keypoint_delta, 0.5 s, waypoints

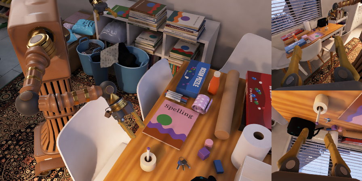R -1 861 653, 55 73 -41, 59 1 81, 50. L -179 749 1424, 46 13 -88, -88 -7 -47, 100. Camera 1072, 0 69 72, 100 1 0

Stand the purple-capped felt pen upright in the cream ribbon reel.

R498491502499500499499501499 L500500500500500500500500500
